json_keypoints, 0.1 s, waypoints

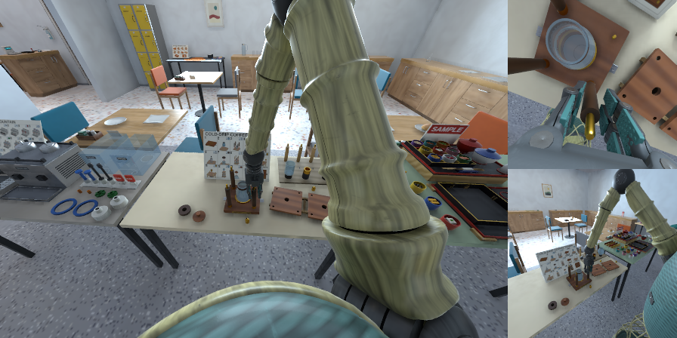R 618 -291 137, 0 -2 -100, -37 -93 2, 34. Base. Head -27 41. Camera 125 -39 772, 67 -34 -65, -45 -89 0
{"arm": {"points": [618.4, -288.6, 257.4, 628.3, -265.7, 137.0, 608.5, -315.6, 137.8]}, "base": [0.0, 0.0, 0.000], "head": [-0.468, 0.714]}

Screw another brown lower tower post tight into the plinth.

{"arm": {"points": [617.9, -286.7, 257.4, 604.1, -264.7, 137.2, 631.0, -311.2, 137.6]}, "head": [-0.462, 0.715]}
